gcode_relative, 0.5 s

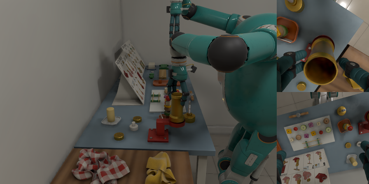R 371 -32 412, 0 0 -100, 0 100 0, 126, tips 0 -75 146, 12 74 147, -12 74 147. L 316 264 184, 0 -3 -100, -61 79 -3, 56, tips 0 37 145, 12 -36 147, -12 -37 147. Base. Camera 211 1127 544, 28 -89 -35, -96 -29 -4

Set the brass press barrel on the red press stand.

T2 G91 G1 X-1.0 Y2.1 Z-2.7 A0.5 B0.7 C33.2 S56.6
